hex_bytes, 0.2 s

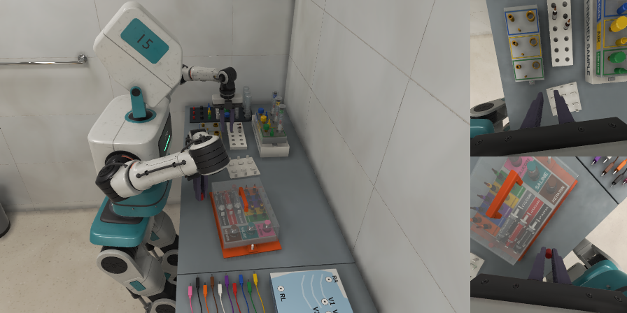R -110 888 994, 0 100 0, -77 0 -64, 16. L -20 827 1391, 0 100 0, 99 0 15, 28. Base. Camera 994, 1 58 82, 100 -2 0

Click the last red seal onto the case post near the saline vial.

A217AC77180E7FF8DEFFF800800800800800800C81800800800
